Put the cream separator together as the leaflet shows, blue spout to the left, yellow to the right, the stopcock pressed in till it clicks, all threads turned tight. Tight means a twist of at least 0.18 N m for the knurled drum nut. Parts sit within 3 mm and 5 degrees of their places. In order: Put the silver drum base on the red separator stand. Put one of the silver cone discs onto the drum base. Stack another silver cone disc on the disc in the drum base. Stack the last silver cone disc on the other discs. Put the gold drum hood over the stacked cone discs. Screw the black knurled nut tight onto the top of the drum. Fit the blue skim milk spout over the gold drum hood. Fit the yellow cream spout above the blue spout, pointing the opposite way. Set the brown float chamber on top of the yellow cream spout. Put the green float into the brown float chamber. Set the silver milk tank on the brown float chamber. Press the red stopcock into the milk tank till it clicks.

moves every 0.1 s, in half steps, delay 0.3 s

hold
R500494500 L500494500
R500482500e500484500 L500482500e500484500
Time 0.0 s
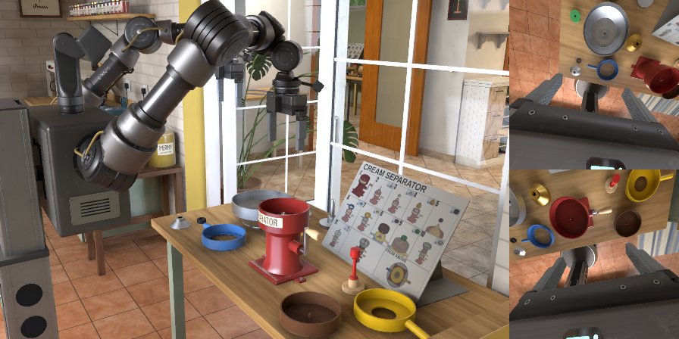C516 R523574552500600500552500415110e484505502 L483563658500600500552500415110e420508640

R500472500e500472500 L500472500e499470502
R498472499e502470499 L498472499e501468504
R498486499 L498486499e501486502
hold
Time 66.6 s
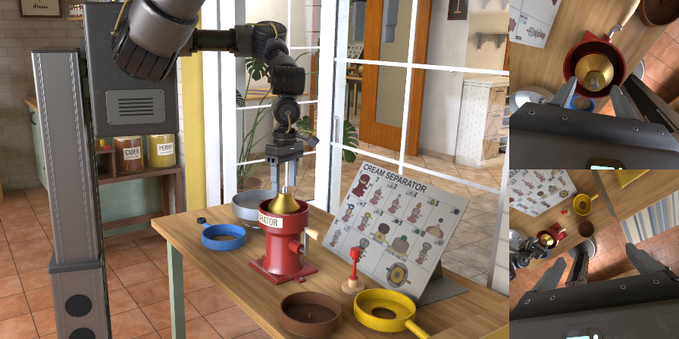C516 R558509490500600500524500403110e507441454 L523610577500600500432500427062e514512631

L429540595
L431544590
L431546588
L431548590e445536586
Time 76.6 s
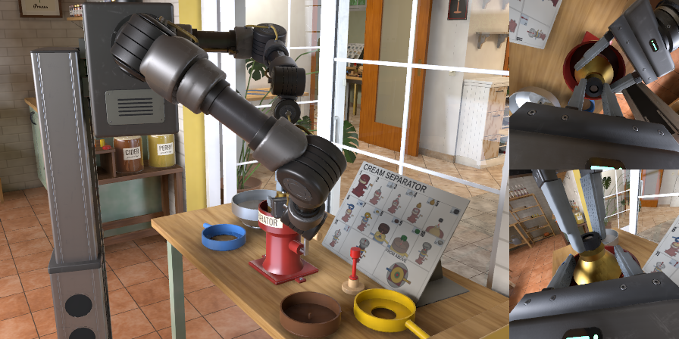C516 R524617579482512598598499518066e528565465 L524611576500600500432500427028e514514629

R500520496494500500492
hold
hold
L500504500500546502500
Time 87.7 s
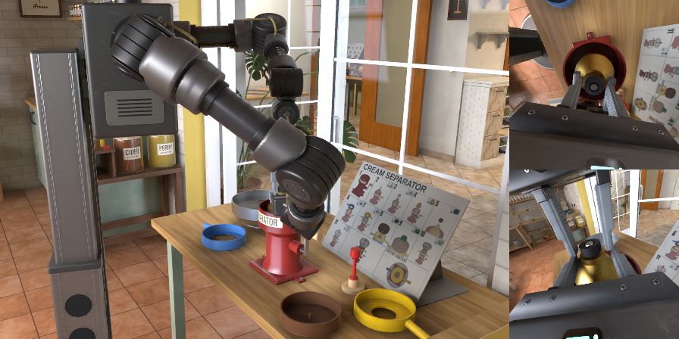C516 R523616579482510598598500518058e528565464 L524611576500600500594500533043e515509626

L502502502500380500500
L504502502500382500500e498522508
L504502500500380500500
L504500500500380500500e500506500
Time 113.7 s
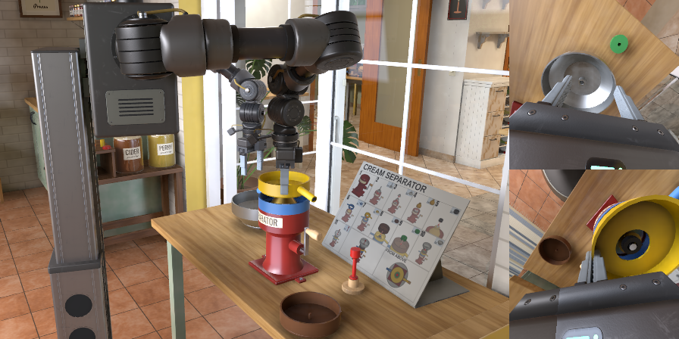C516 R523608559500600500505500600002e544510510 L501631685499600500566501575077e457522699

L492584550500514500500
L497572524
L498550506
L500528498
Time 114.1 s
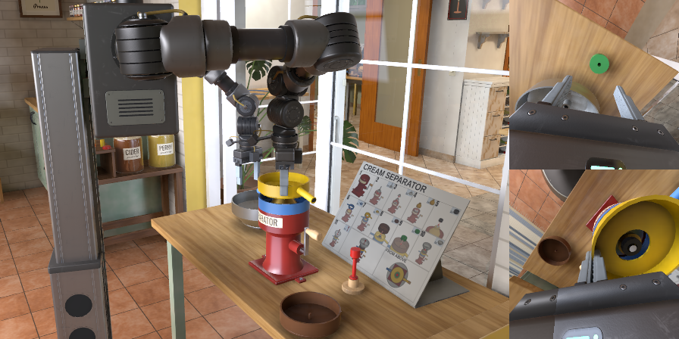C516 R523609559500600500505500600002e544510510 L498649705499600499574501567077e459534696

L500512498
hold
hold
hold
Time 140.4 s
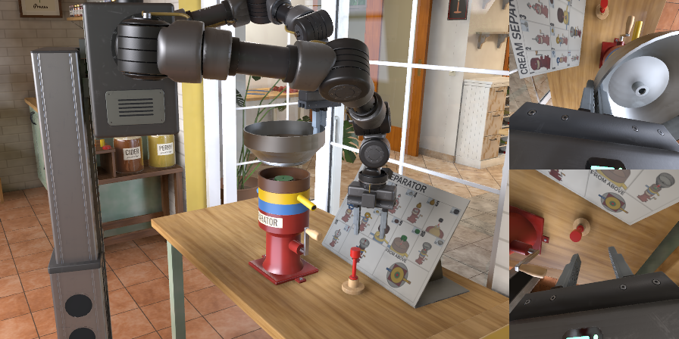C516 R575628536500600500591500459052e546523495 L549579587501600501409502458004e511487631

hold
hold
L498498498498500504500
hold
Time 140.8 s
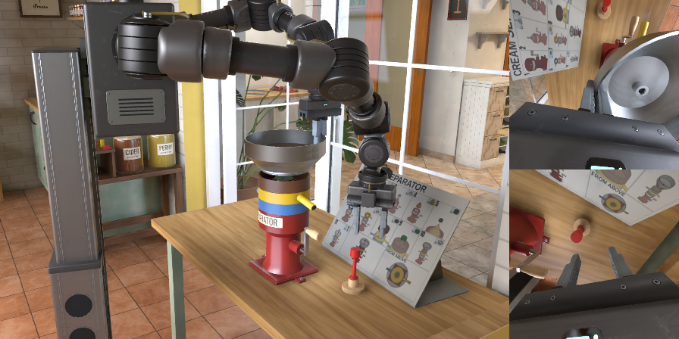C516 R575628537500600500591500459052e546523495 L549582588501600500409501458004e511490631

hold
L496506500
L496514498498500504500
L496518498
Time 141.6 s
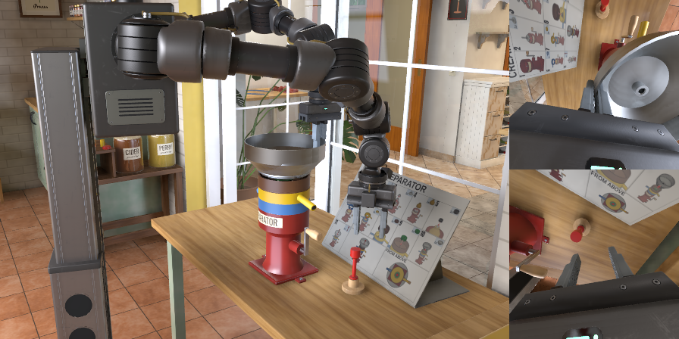C516 R575628537500600500591500459052e546523495 L549586587500600500409500458004e512492631

hold
hold
hold
L498504498500500500523
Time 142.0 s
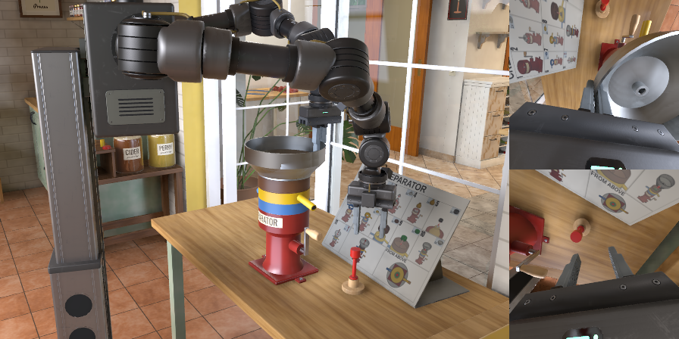C516 R575628537500600500591500459052e546523495 L549587587500600500409500458004e512494631

hold
hold
hold
hold
hold
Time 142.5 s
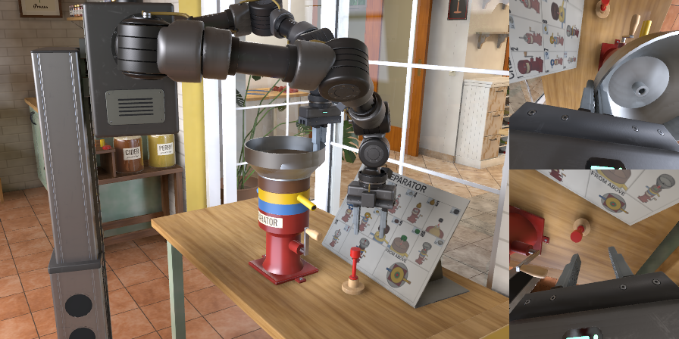C516 R575628537500600500591500459052e546523495 L548588587500600500409500458011e512493630

R492502510 L498486502
R483506529 L498462502
R473516543 L498434504500496500500
R472530547 L494412508500492500500e482438507
R477534537 L483414525500486500500e477440525
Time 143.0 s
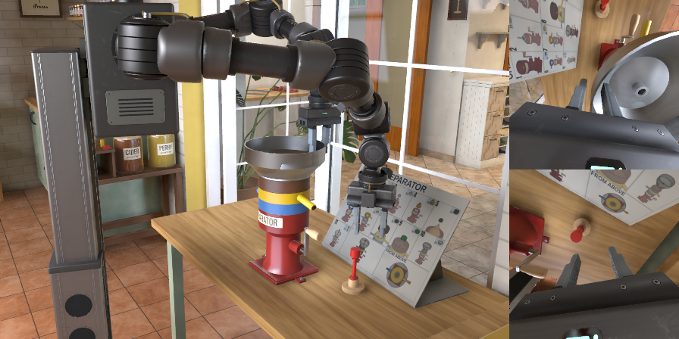C516 R574629538500600500591500459052e546523497 L548586587500600500409500458027e512492631

R487526520 L468432547500480500500e468440547
R496512506 L452464570500478500532e462454569
R498506502 L443494584500476500500e461478585
L439514588500476502500e461500593
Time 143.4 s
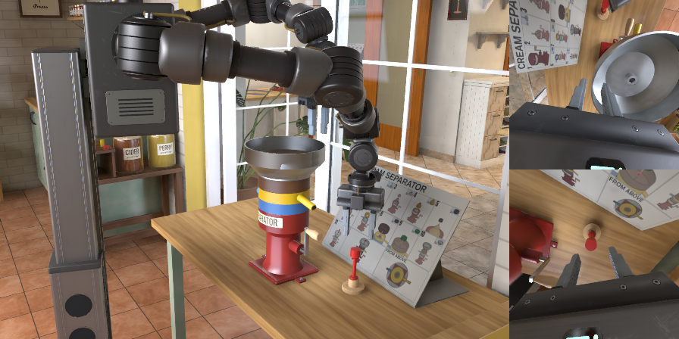C516 R570634545500600500591500459052e545528503 L547572589500600500411500454027e509483633

L439528588500476502500e463518591
L441538586500476502500e461522587
L443544582500476500500
L445548580500476500500
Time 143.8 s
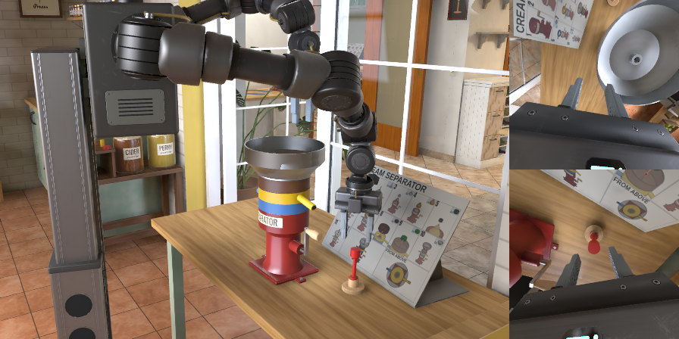C516 R569635546500600500591500459052e544529504 L537569604500600500420500440049e501478650

L445552578500476500500
L447554576500476500500
L452556568500478500500
L462552553502482502500
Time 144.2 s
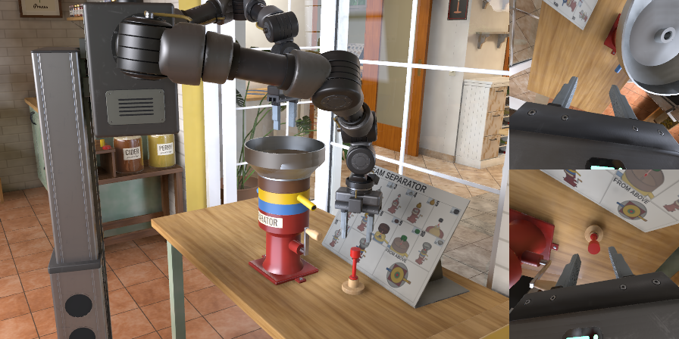C516 R569635546500600500591500459052e544529503 L525577621500600500431500427059e493483667

L475542535502486502500e483524525
L487526518
R500500498 L494512504500496500500
hold
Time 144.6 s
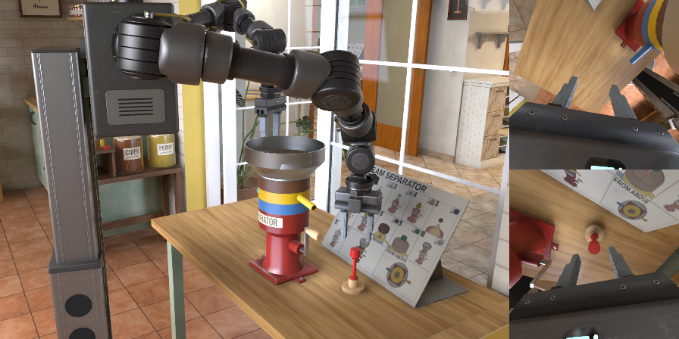C516 R569635546500600500591500459052e544529503 L515590636500600500444500417059e484493681

L500500500
hold
R500504500
R500522500
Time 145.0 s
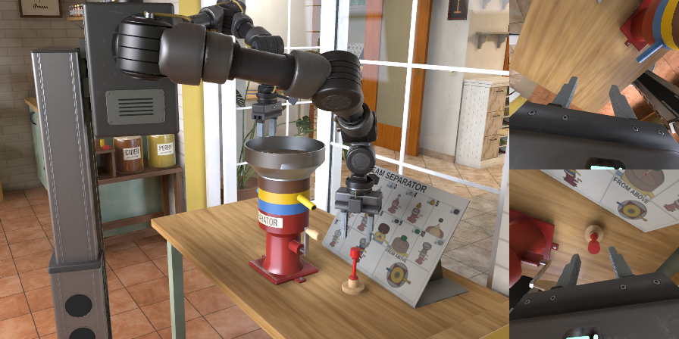C516 R569635546500600500591500459052e544529503 L514592637499600500447500415059e484494681

R500542500
R498552500
R500548500502500500500
R500538500
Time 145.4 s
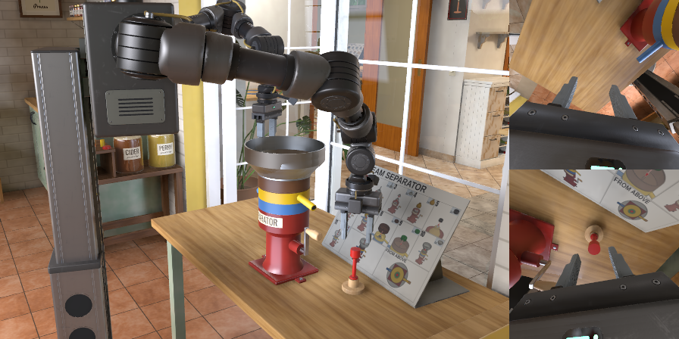C516 R569637546500600500591500459052e544530504 L514592637499600500447500415059e484494681

R500524500
R500512500
hold
hold
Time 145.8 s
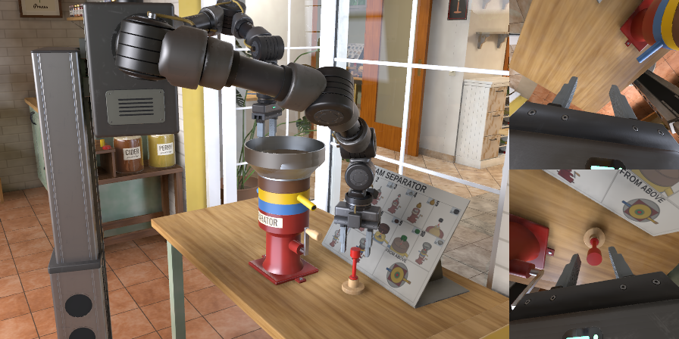C516 R569646546500600500591500459052e541538507 L514592637499600500447500415059e484494681

hold
R500498500500500500460
R500498500500500500460
R500500500500500500460
R500500500500500500460
R500500500500500500468
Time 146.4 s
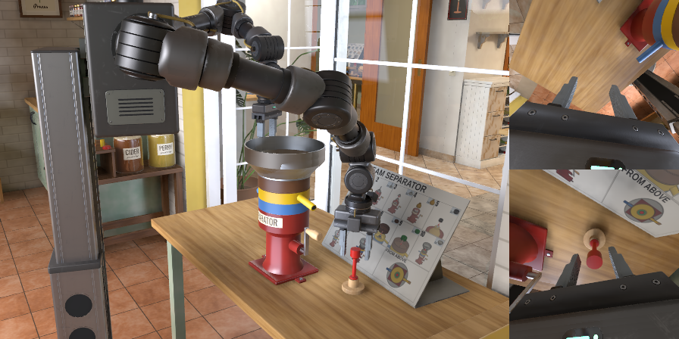C516 R569648546500600501591500459052e541539507 L514592637499600500447500415059e484494681

hold
R500484500
R500458498
R500424498e523438479
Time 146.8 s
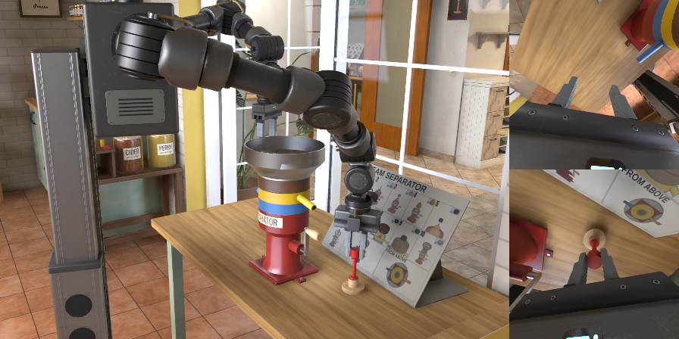C516 R569648546500600501591500459024e541539507 L514592637499600500447500415059e484494681

R498398498
R500384500
R500378500
R500378500e511412478
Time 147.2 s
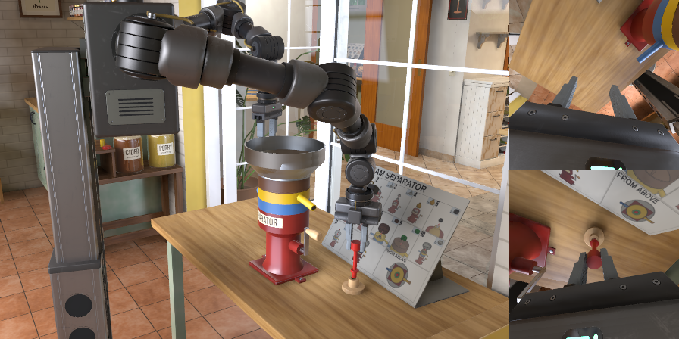C516 R569638546500600501591500459024e544529503 L514592637499600500447500415059e484494681

R498378500e505408480
R496380502498498502500
R492380506498494502500
R488382514500492500500
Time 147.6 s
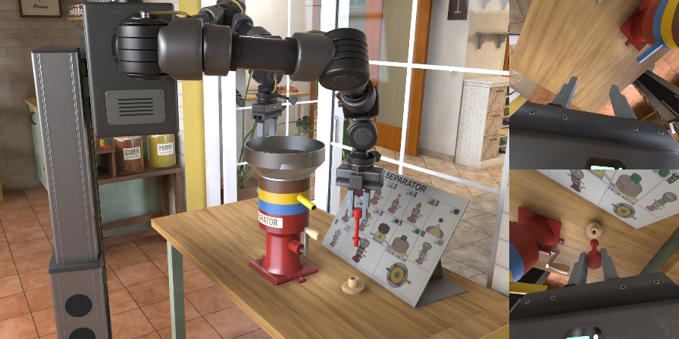C516 R569614546500600501591500459024e547511497 L514592637499600500447500415059e484494681

R481384521500492500500
R473386525500494500500e484420509
R467388529500494502500e477410517
R461392531500492502500e471408519
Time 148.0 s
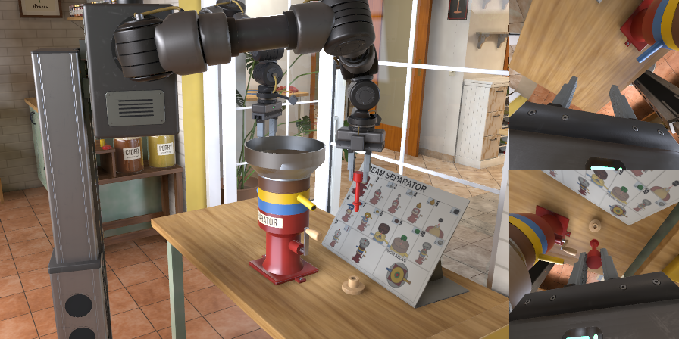C516 R568593547500600500592500462024e546499495 L514592637499600500447500415059e483494681

R453394534500492502500e467414521
R441402536500492500500e461412521
R427414537500494500500e461422521
R413440541500494500500
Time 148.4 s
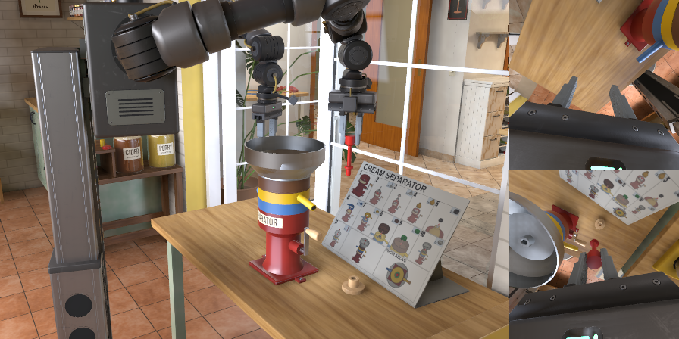C516 R562570553500600500594500466024e542482497 L514592637499600500447500415059e484494681

R404472547500494502500
R402506555500492502500
R408532559500492502500
R418550559500492500500
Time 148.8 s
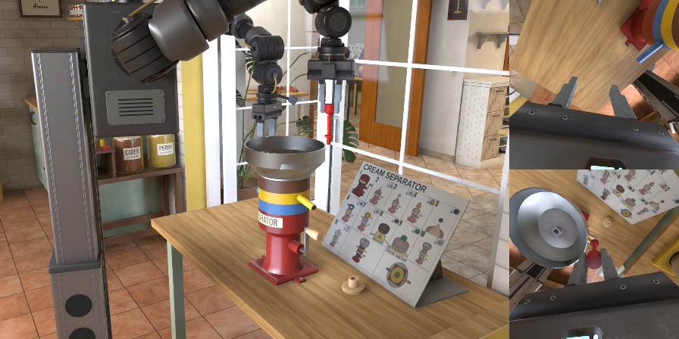C516 R548553560500600501595500470024e534467502 L514592637499600500447500415059e484494681

R436562552500494500500e496534566
R455560538500496500500
R479550517
R496534502
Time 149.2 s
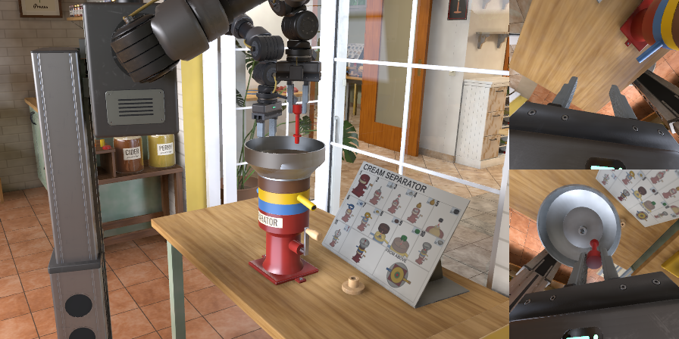C516 R530558572500600500597500476024e533469513 L514592637499600500447500415059e484494681

R502522498
R502510498
hold
R498500500
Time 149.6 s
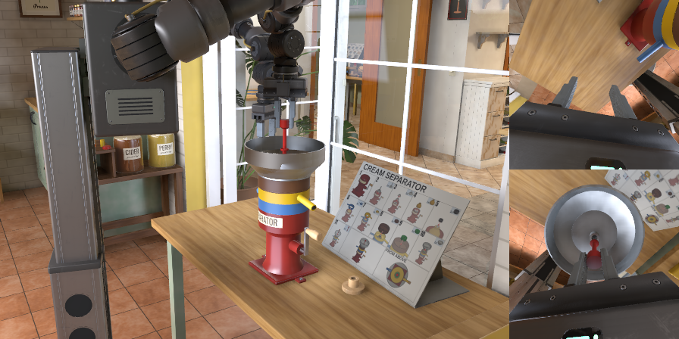C516 R524568577500600500597500477024e533475520 L514592637499600500447500415059e484494681

hold
hold
hold
hold
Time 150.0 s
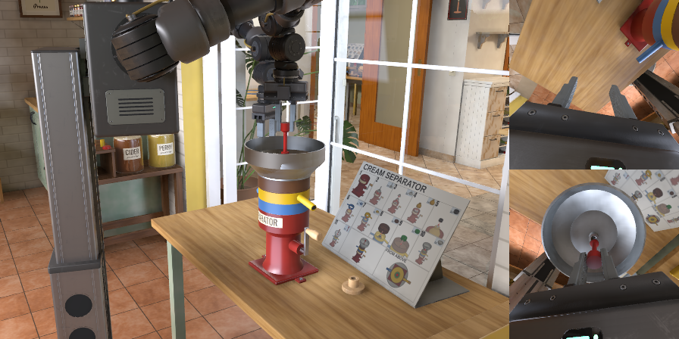C516 R524569577500600500597500477024e534476520 L514592637499600500447500415059e484494681

hold
R500500498
hold
hold
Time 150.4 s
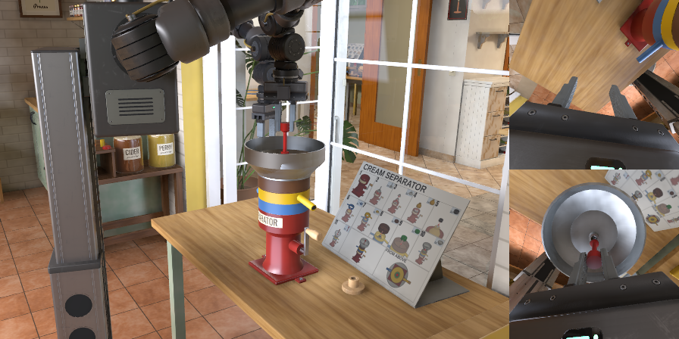C516 R524569576500600500597500477024e534476520 L514592637499600500447500415059e484494681

hold
R500506502
R500512502
R500520502
R500524500
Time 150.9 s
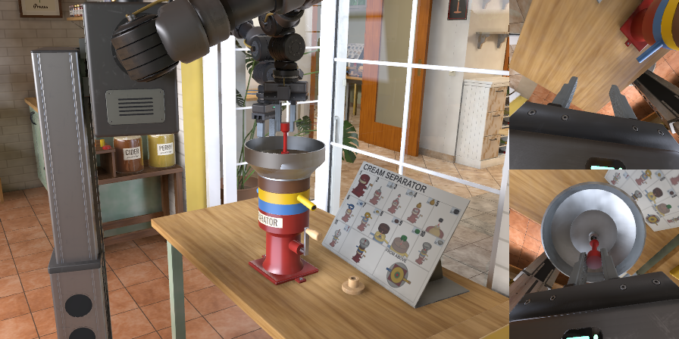C516 R524570576500600500597500477024e534476520 L514592637499600500447500415059e484494681

R500528500
R500528500
R500526498
R500522498
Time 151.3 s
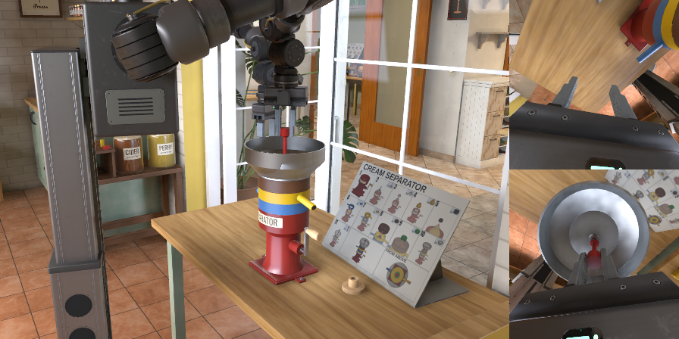C516 R524574577500600500597500477024e535480521 L514592637499600500447500415059e484494681

R500526500
R500532500
R502532500
hold
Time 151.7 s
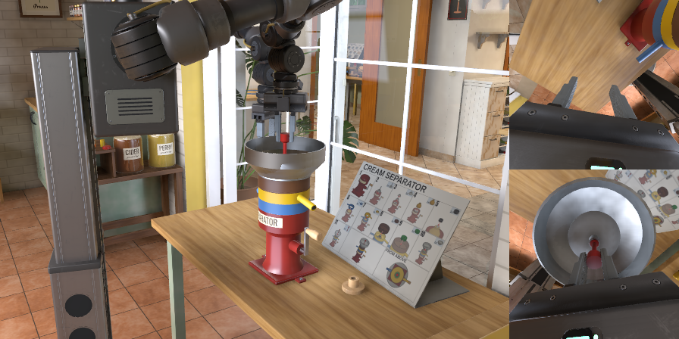C516 R524577577501600500597499477024e535482522 L513592637500600500447500415059e484494681

hold
R502518498
R502504498e498496498
R502496500
R500492498
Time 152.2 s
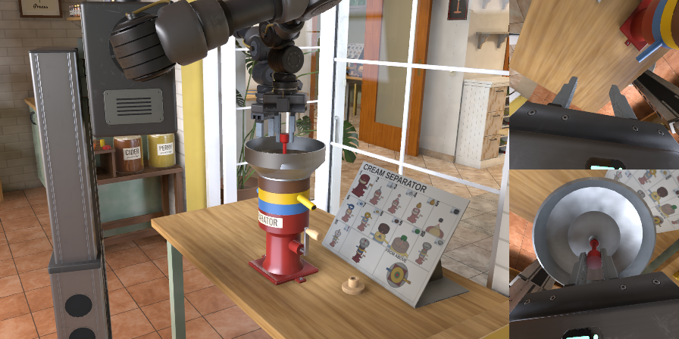C516 R524577577501600500597499477024e535482522 L513592637500600500447500415059e484494681

R498490498
hold
hold
hold
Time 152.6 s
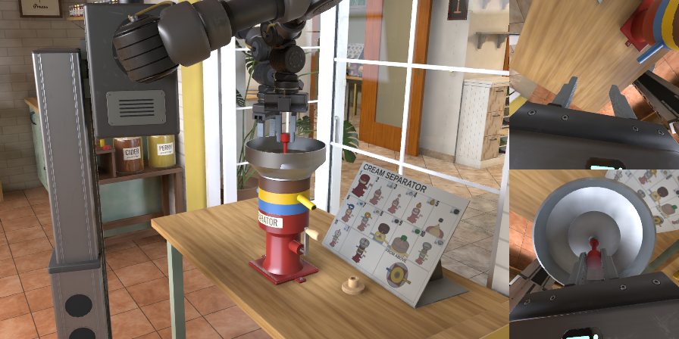C516 R524577577500600500597500477024e535481522 L514592637499600500447500415059e483494681

L500500500
R500498500
R498500500
R498502500
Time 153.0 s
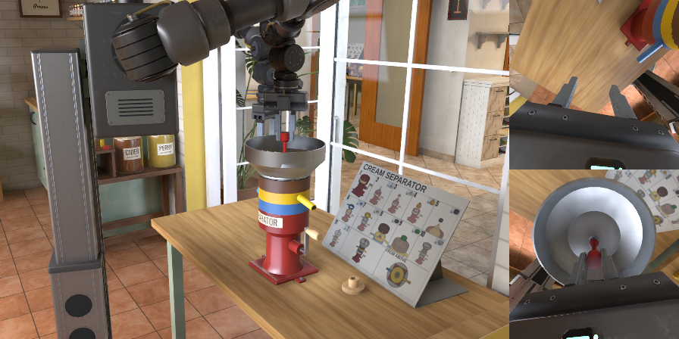C516 R524576577500600500597500477024e535481521 L514592637499600500447500415059e483494681

R498504500
R500502500500500500526
hold
hold
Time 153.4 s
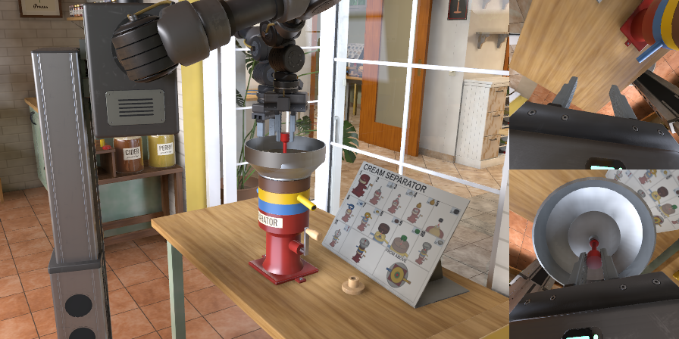C516 R524577577500600500597500477024e535481522 L514592637499600500447500415059e483494681

hold
hold
hold
R500486498
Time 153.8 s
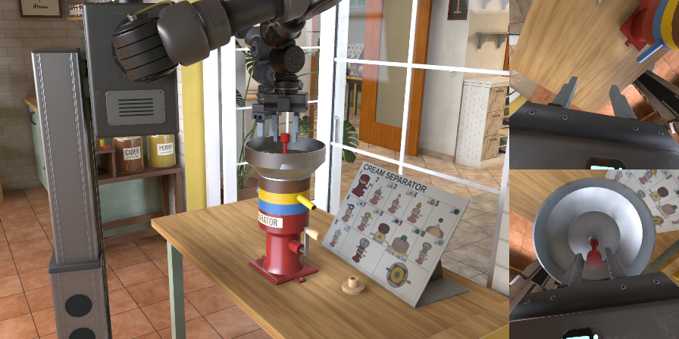C516 R524577577500600500597500477047e535482522 L514592637499600500447500415059e483494681

R500460498
R506436486
R517426463
R530434437500500500520e503450426
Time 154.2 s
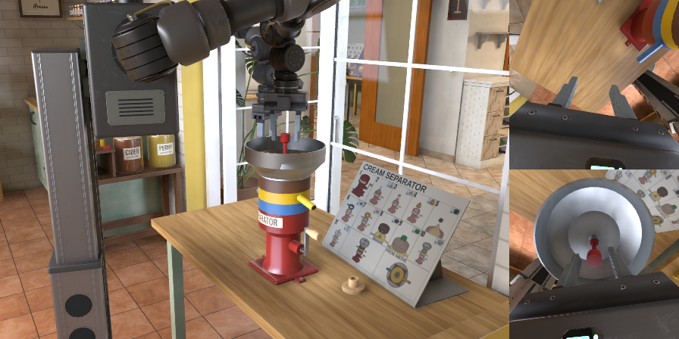C516 R524575577500600500597500477050e535481522 L514592637499600500447500415059e483494681

R543452414e509460408
R551472400e514476395
R554486394e514488393
R554498396e511496400
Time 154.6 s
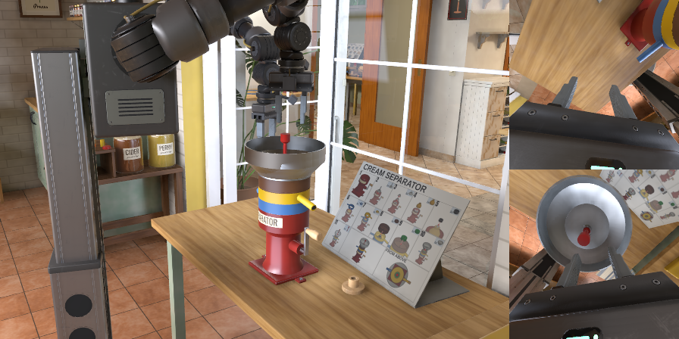C516 R528562569500600500597500477050e534472512 L514592637500600500447500415059e483494681

R551508402
R539516419
R528522443
R515520469
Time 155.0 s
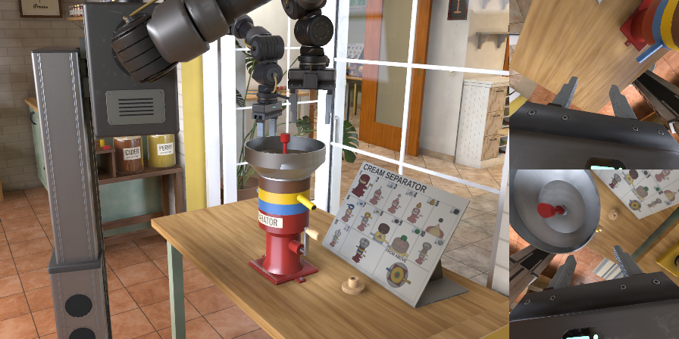C516 R539559548500600501597500477070e537469492 L514592637499600500447500415059e484494681

hold
R500502500
R500500502500500500500
hold
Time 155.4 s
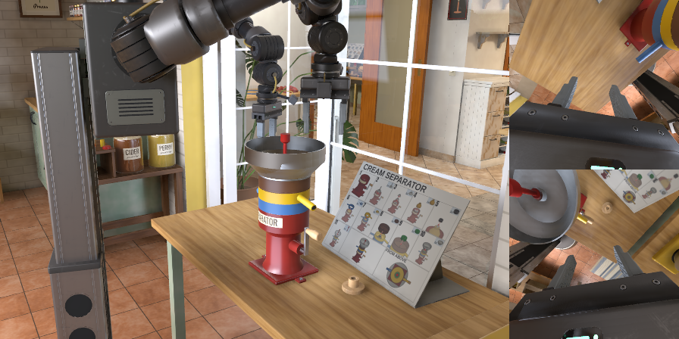C516 R544563537500600500597500477070e538472480 L514592637499600500447500415059e483494681

hold
hold
hold
hold
